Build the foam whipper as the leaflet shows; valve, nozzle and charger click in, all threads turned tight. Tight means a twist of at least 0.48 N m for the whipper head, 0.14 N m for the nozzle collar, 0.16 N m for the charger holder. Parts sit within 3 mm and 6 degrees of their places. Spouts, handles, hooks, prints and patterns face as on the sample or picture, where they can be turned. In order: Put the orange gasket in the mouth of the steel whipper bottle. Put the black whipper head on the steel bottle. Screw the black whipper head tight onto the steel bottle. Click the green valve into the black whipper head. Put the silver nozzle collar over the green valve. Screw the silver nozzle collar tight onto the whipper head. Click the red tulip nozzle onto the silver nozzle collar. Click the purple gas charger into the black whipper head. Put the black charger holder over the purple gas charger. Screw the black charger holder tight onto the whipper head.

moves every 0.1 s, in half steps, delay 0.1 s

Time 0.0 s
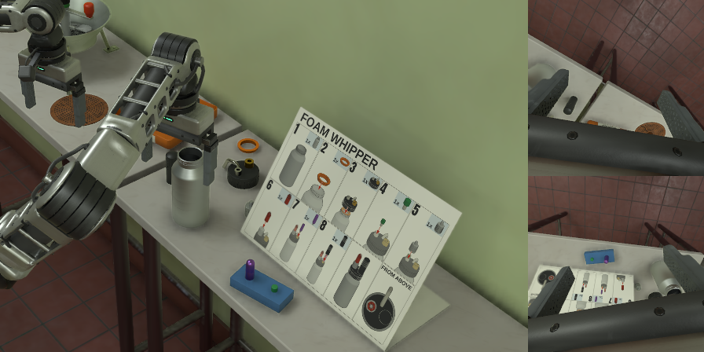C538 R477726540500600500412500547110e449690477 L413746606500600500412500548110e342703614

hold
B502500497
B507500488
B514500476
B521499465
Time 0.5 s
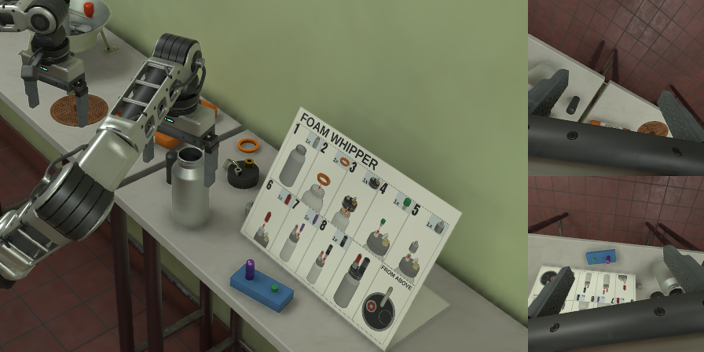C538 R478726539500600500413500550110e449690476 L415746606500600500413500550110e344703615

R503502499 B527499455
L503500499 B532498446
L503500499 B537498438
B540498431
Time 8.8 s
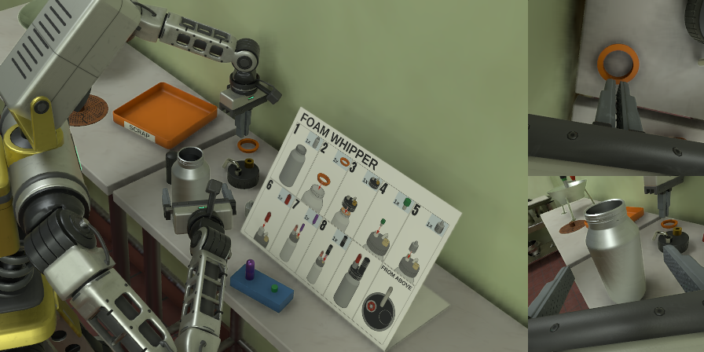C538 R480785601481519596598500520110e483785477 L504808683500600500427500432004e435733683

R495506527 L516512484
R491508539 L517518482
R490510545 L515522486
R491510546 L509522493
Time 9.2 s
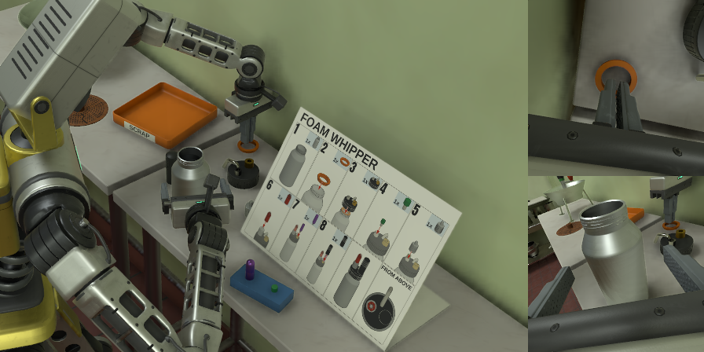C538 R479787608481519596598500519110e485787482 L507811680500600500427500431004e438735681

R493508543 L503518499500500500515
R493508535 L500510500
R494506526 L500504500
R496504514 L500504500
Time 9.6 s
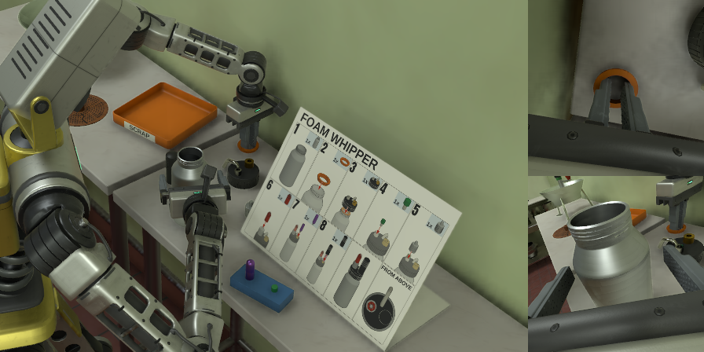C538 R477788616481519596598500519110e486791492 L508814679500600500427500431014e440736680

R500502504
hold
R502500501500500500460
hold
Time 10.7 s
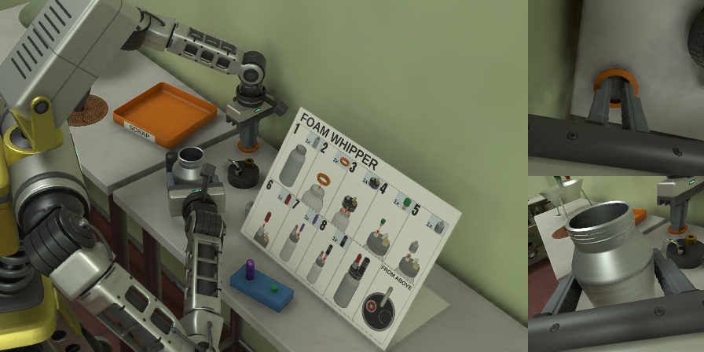C538 R477789618481519596598500519078e486792494 L508814679500600500427500431014e440737680

L493456489500504500500
R500500500 L487444476500508500500
L479434457500514500500e475458506
L471426443500520500500e472452504
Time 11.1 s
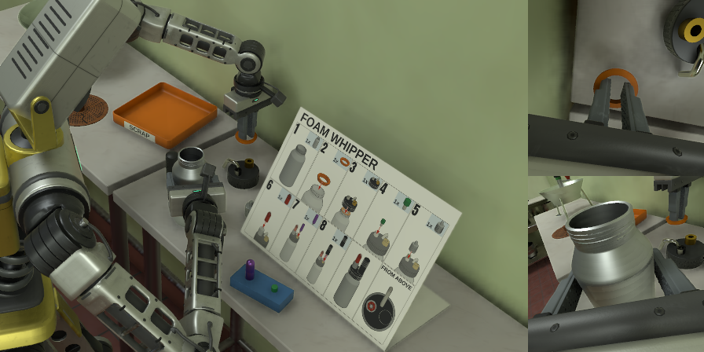C538 R477789617481519596598500519078e486792494 L506804675500600500424500435014e437732681

L466422436500522500500
L464422435500522500500
L465422433500522500500
L464424432499522502500
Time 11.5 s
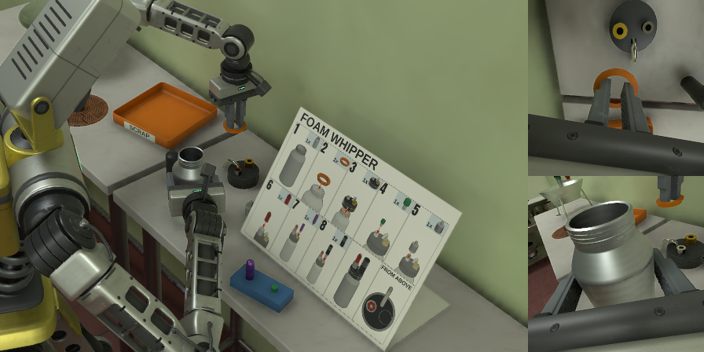C538 R477789618481519596598500519078e486793494 L498786661501600500414501448014e430723682

L464424432499522502500
L464428432499522502500e489460487
L461444425499522502500
L457462419500522500500
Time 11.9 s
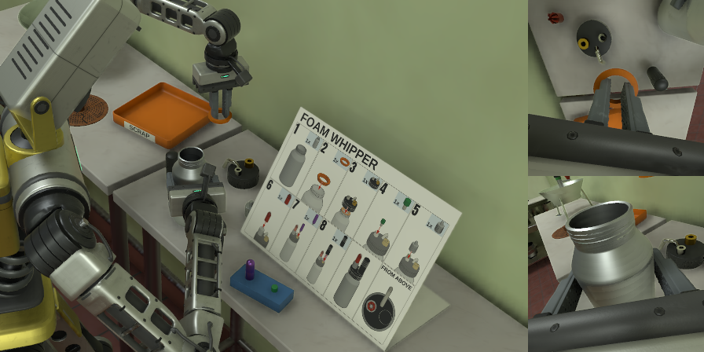C538 R477789618481519596598500519078e486793494 L490770646500600500407501463014e427715680

L453480411500522500500
L452494409499522502500
L459500420499518502500
L467500438499514502500
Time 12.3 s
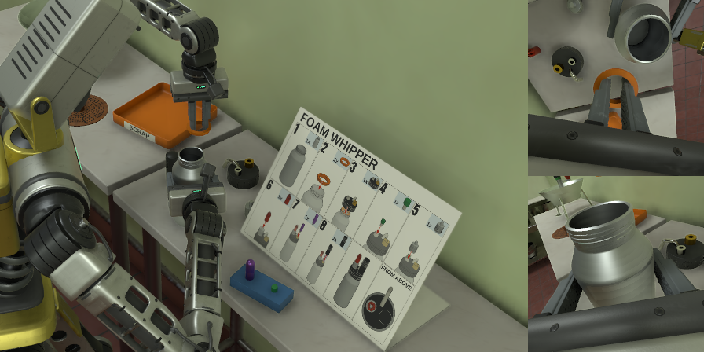C538 R477789618481519596598500519078e486793494 L480767627500600501402500480014e428710677

L481500465499508502500
hold
hold
L500502500498500499500
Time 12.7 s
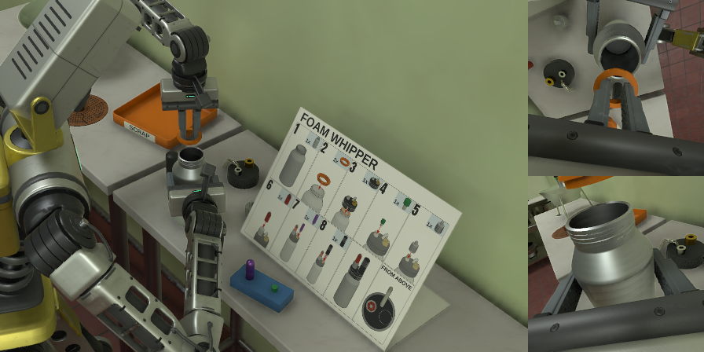C538 R477789618481519596598500519078e486793494 L477767620500600501401500484014e430708675

L500500500e496494500
hold
hold
L500502500
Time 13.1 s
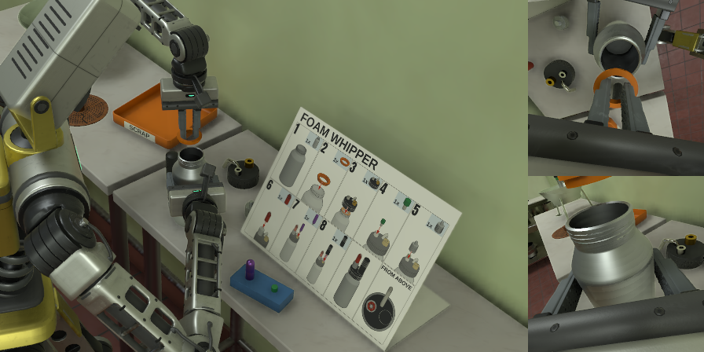C538 R477789617481519596598500519078e486792494 L477766620500600500401500484014e429707675

L501502498
L504502486
L505502473500502500500
L507506469
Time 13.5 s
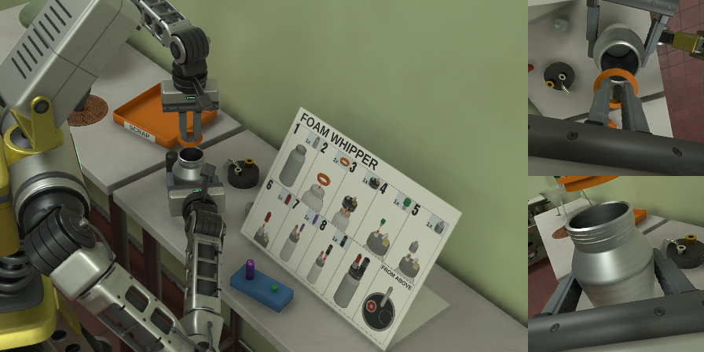C538 R477789617481519596598500519078e486792494 L477767618500600500401500485014e430707674

L506512474
L504516486
L500518496
L500518500
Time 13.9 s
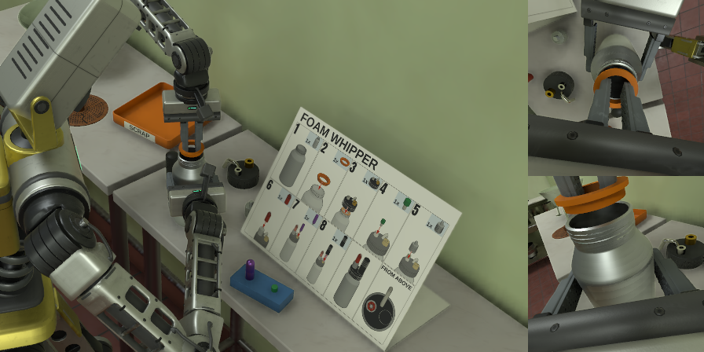C538 R477789618481519596598500519078e486792494 L478770614500600500401500485014e434706671

L500516500
L500512500
L500514500
L500514500501500503500
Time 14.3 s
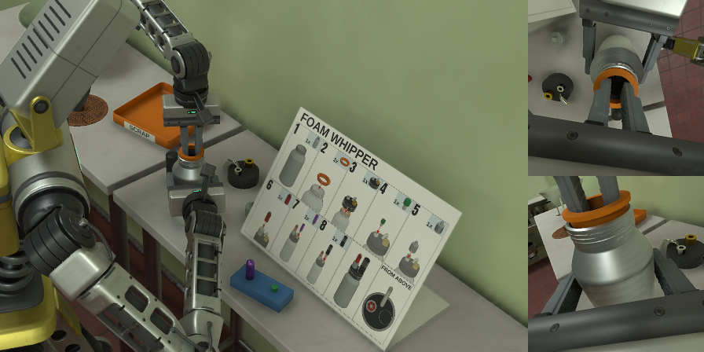C538 R477789617481519596598500519078e486792494 L478772614501600500401501485014e435707671

hold
hold
L498506499
L498502499
hold
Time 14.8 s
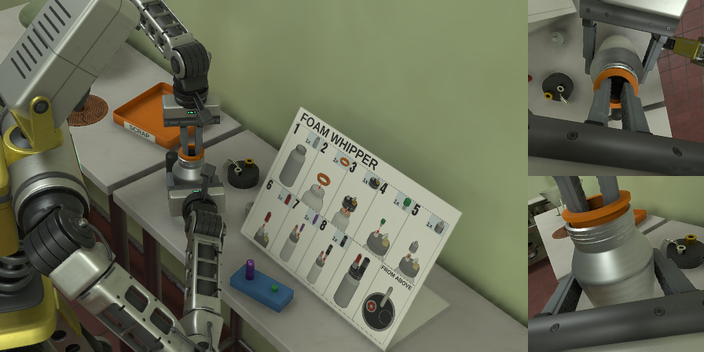C538 R477789617481519596598500519078e486792494 L478772614501600500401501485014e435707671

hold
L498508499
L498512499
hold
hold
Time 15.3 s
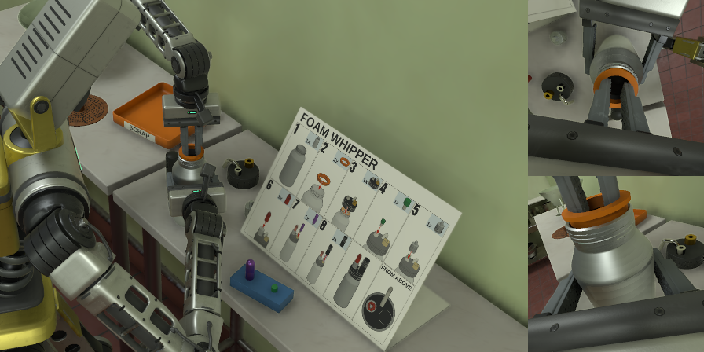C538 R477789617481519596598500519078e486792494 L478772614501600500401501485014e435707671

L497508498
L496506500
hold
L496508500
L497510501
L497512501
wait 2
L497504501
L497498501
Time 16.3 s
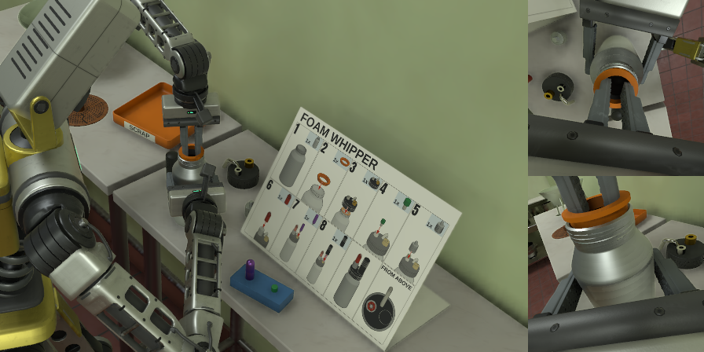C538 R477789617481519596598500519078e486792494 L478772614501600500401501485014e435707671

hold
L500496500
hold
hold
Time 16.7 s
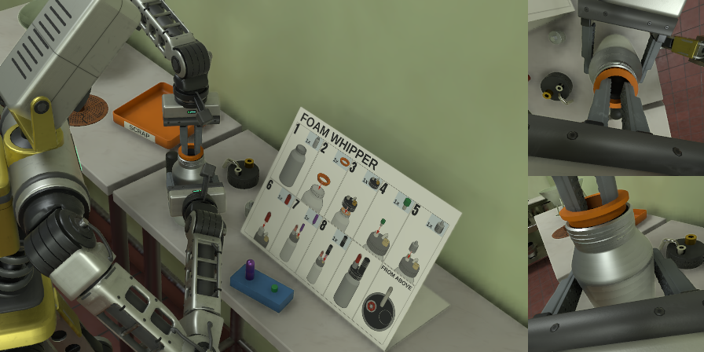C538 R477789617481519596598500519078e486792494 L478771614500600500401500485014e435707671

L500504500500512500500
L500506500500522500500
L500506500500530500500e502504501
L500506500500534500500
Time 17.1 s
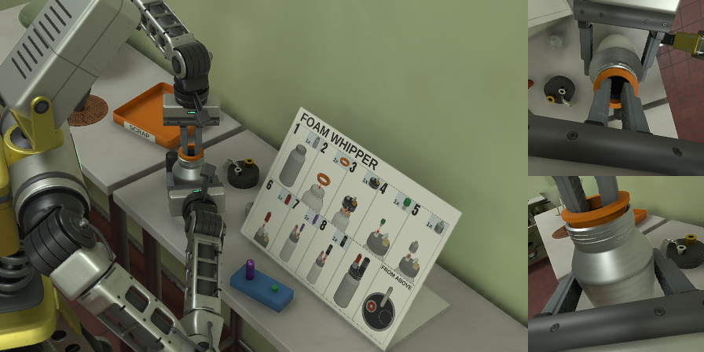C538 R477789617481519596598500519078e486792494 L478772614500600500400500493014e436708671

L500506500500534500500
L500506500500530500500
L500502500500518500500
hold
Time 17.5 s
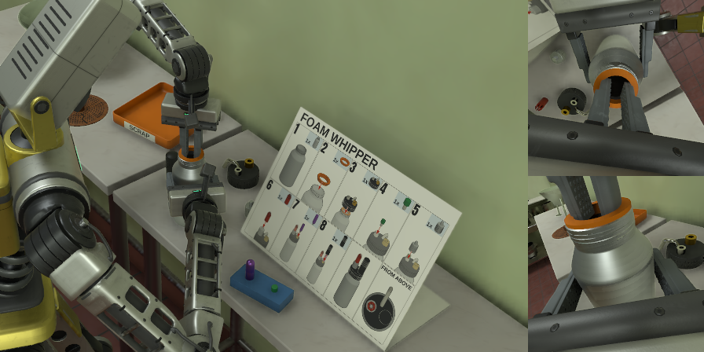C538 R477789617481519596598500519078e486793494 L478773614500600500402500518014e436710672

hold
L500500500500500500493
hold
hold
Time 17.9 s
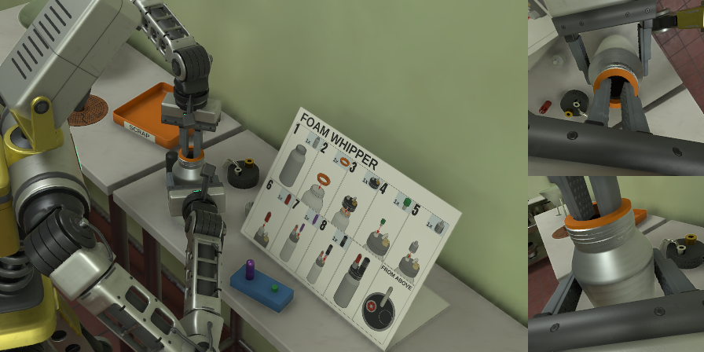C538 R477789617481519596598500519078e486793494 L478773614500600500402500521009e436710672

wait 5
L500498500
L500482500
L502464501500500500540
L506462506500506500540
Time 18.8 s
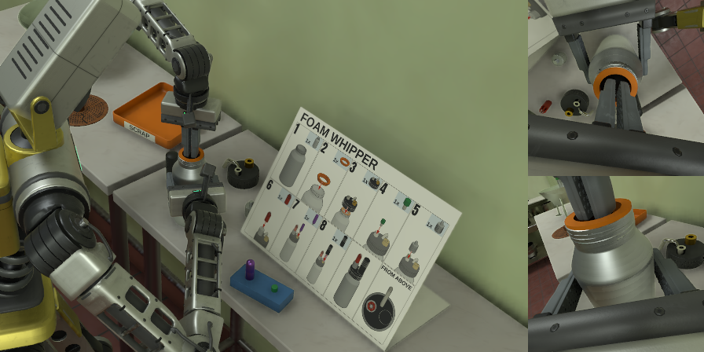C538 R477789617481519596598500519078e486793494 L478771614500600500402500521005e436709672

L509472512500512500540
L516484521500520500540
L523490528500528500534
L527496532500534500500
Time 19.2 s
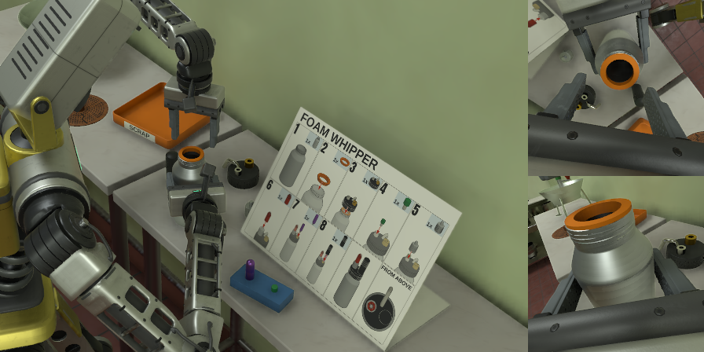C538 R477789617481519596598500519078e486793494 L480765616500600500404500530085e435709672

L528500535500536500500e499512509
L528504535500534500500
L528508535500534500500
L528520535500536500500
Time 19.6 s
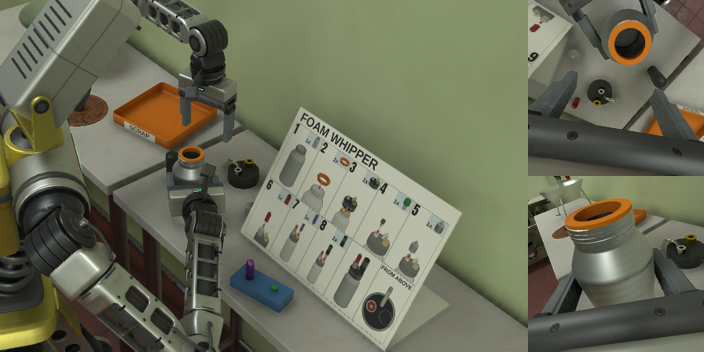C538 R477789617481519596598500519078e486792494 L486765624500600500415500553090e435712674

L528534535501536498500
L528548535500534500500
L528556535500534500500
L529560534500536500500
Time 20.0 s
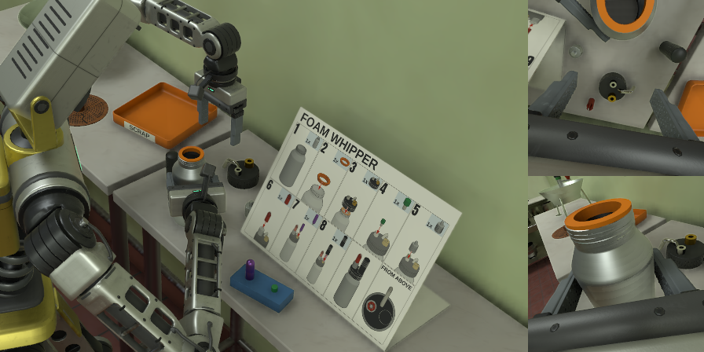C538 R477789617481519596598500519078e486792494 L492772632500600500433500574090e436718677

L526560534500536500500e509528505
L526558534501534498500
L528558535501534498500
L528560535500536500500
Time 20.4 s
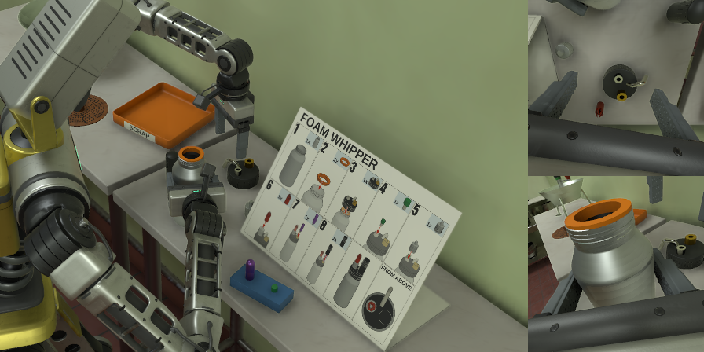C538 R477789617481519596598500519078e486792494 L498785639500600500455500589090e438725678

L527558532500534500500
L523548528500528500500
L517538522501522498500
L509520512501514498500
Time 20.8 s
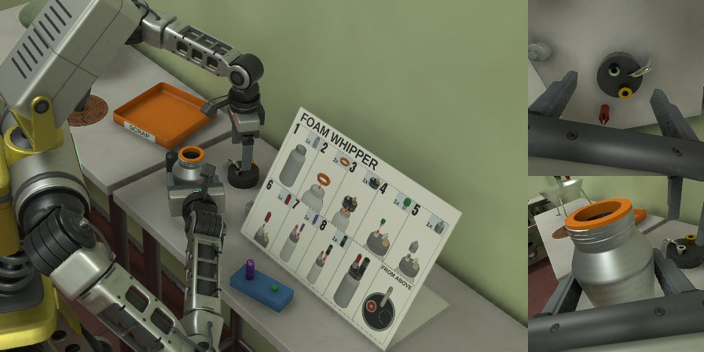C538 R477789617481519596598500519078e486792494 L504797646499600500478500598090e441733679

hold
hold
L500500500
L500502500
L500512500
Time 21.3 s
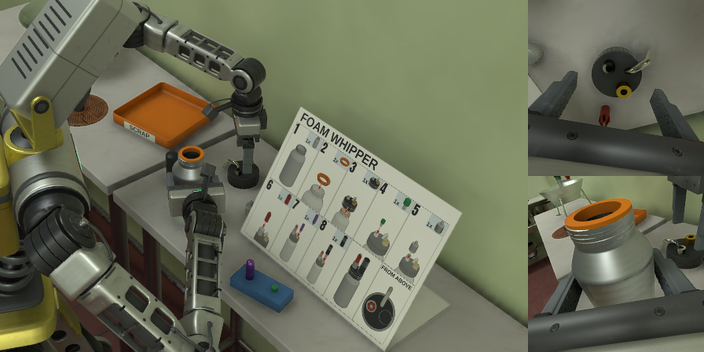C538 R477789617481519596598500519078e486792494 L505800648500600500484500599090e441734679

L500524500499498502500
L500534500e503512499
L501540503e503512499
L502538501e503514499
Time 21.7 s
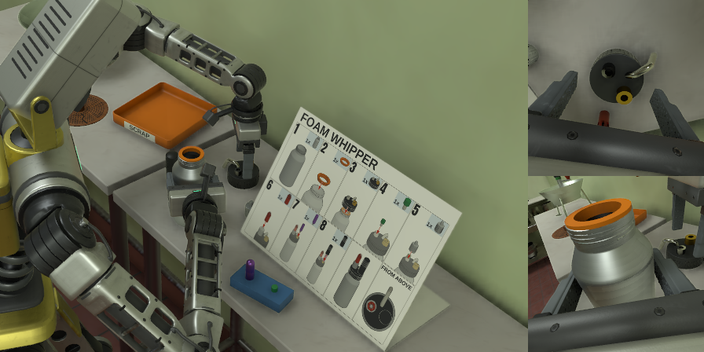C538 R477789617481519596598500519078e486792494 L505805648499600500483500599090e442736678

L500534500e503514499
L500522500e500508500
L500514500
L500506500
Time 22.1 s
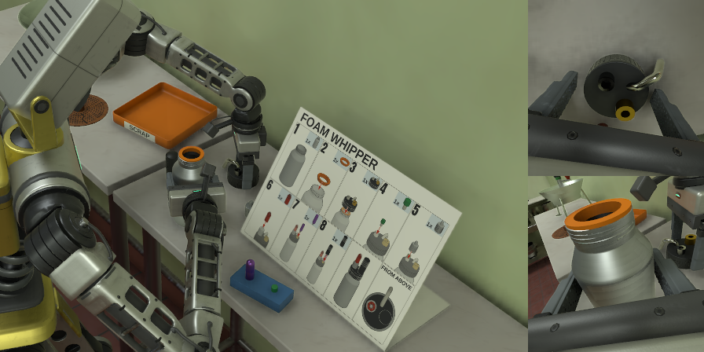C538 R477789617481519596598500519078e486792494 L506812648499600500483500599090e443739678

hold
hold
L500500500500500500472
hold
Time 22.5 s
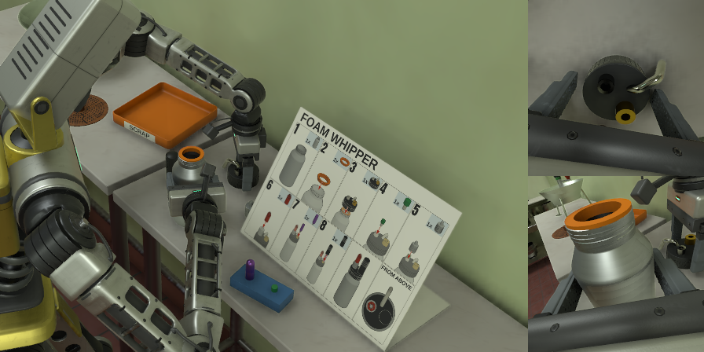C538 R477789617481519596598500519078e486793494 L506813648499600500483500599090e443739678

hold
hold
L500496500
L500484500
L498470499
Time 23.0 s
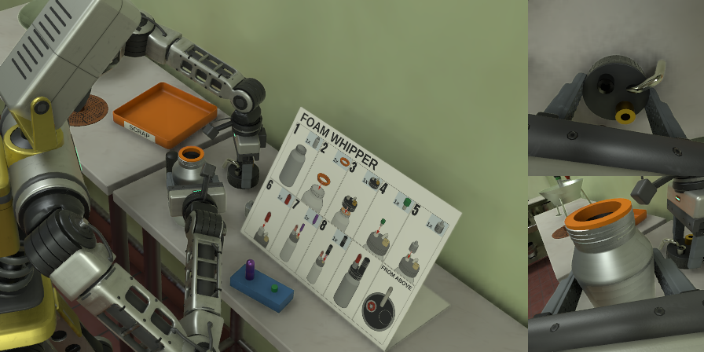C538 R477789617481519596598500519078e486793494 L506812648499600500484500599070e443739678

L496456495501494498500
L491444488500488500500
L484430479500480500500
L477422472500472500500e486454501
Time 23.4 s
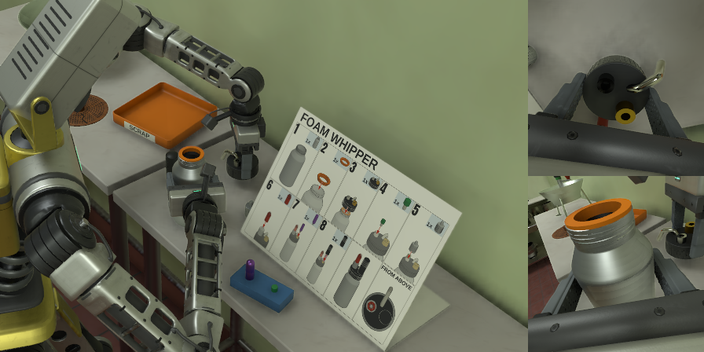C538 R477789617481519596598500519078e486793494 L505803647500600500479500598072e441736679

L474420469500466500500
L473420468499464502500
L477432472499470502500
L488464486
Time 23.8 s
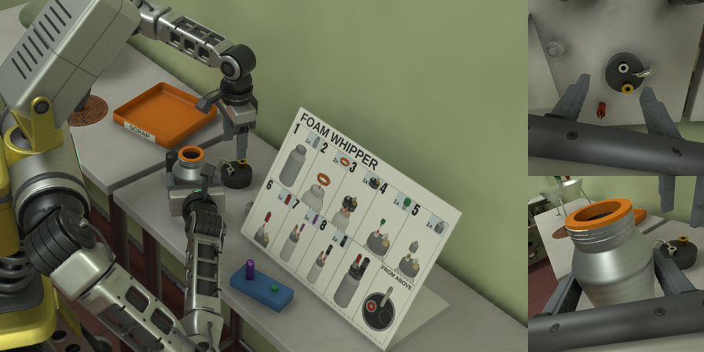C538 R477789617481519596598500519078e486793494 L499786640500600500456500590062e438726679

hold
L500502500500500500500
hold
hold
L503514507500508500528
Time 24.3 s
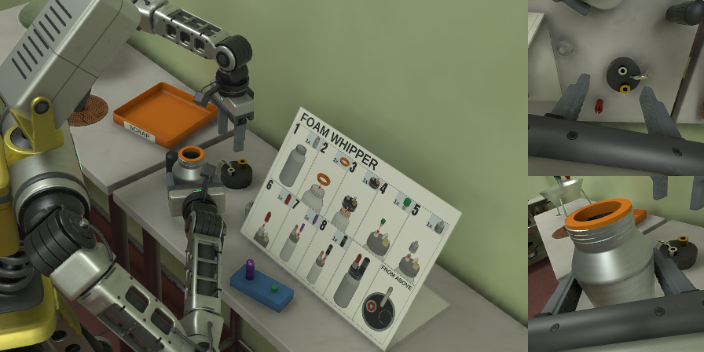C538 R477789617481519596598500519078e486793494 L498781638500600500450500587062e437724678

L506528513500518500500
L508540521500526500500
L511548525500530500500
L511552525500532500500
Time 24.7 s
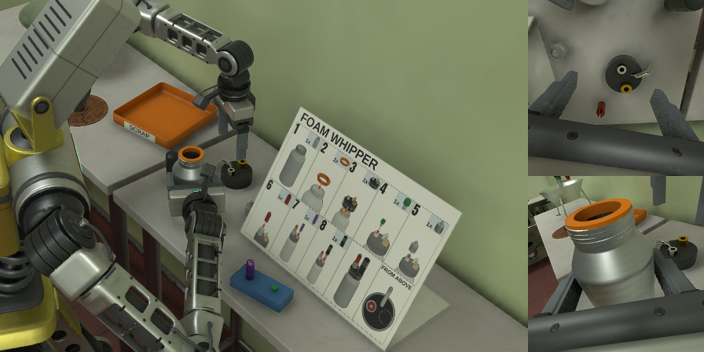C538 R477789617481519596598500519078e486793494 L499788642500600500464500593090e438729680

L512550523500532500500
L510542522500526500500
L506534517500520500500
L504518509
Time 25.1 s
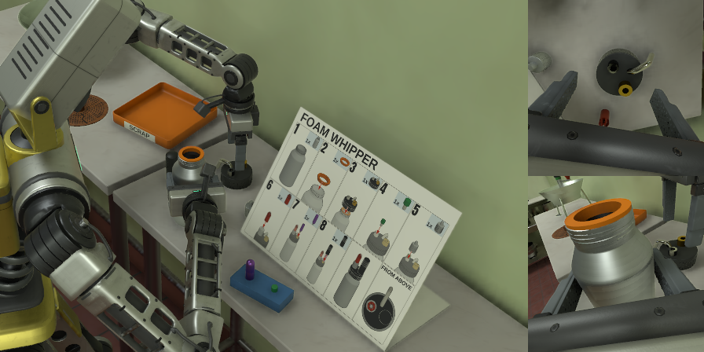C538 R477789617481519596598500519078e486793494 L501797646500600500483500599090e438733680

L501506503500504500500
hold
hold
L500510500
